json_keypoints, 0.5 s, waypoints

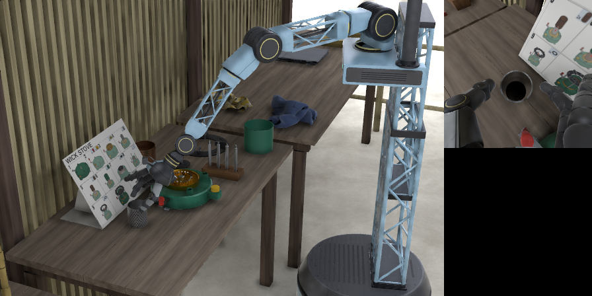R 903 546 101, 60 34 -73, 50 -87 1, 93, tips 0 -60 176, 30 124 158, 0 57 178, -30 125 156. Base. Camera 246 2767 1420, 14 -89 -43, -99 -15 0
{"arm": {"points": [831.6, 505.6, 188.6, 875.4, 595.1, 101.1, 931.5, 497.0, 101.7], "thumb": [0.0, -59.6, 175.9], "index": [30.3, 123.7, 158.0], "middle": [0.0, 56.7, 178.0], "ring": [-30.3, 125.2, 156.5]}, "base": [0.0, 0.0, 0.000]}

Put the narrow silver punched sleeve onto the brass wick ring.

{"arm": {"points": [835.1, 507.4, 158.6, 878.0, 597.9, 71.7, 934.8, 500.3, 71.4], "thumb": [0.0, -59.6, 176.1], "index": [30.3, 125.3, 157.2], "middle": [0.0, 57.1, 178.0], "ring": [-30.3, 125.4, 156.8]}}
